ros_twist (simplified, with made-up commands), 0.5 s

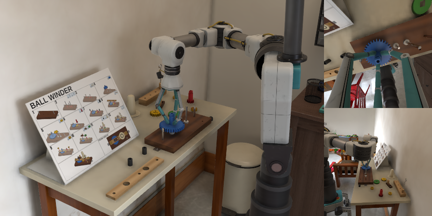R 415 -189 80, 0 0 -100, -92 -39 0, 16, tips 0 -13 200, 12 7 199, -14 8 199. Base. Camera 63 1324 869, 23 -88 -43, -97 -25 1

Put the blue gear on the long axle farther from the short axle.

twist: {linear: {x: 0.000, y: 0.000, z: -0.025}, angular: {x: 0.00, y: 0.00, z: 0.00}}
gripper: {position: 0.014}
thumb: {thumb_x: 0.000, thumb_y: -0.022, thumb_z: 0.006}
index: {index_x: 0.031, index_y: 0.014, index_z: 0.011}
middle: {middle_x: -0.032, middle_y: 0.018, middle_z: 0.013}
cmd_vel: {linear: {x: 0.000, y: 0.000}, angular: {z: 0.000}}
